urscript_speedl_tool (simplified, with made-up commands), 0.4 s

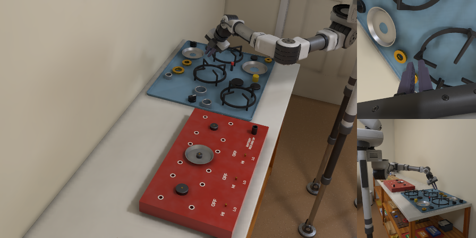R 184 1055 1853, -34 89 30, 68 45 -58, 8. Base. Camera 1164, 2 62 78, 100 -4 0

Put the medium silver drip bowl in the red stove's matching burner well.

speedl(in_tool([0.121, -0.090, 0.154, 0.00, 0.15, 0.30]), a=5)
rq_move(234)
set_base([0.000, 0.000, 0.000])
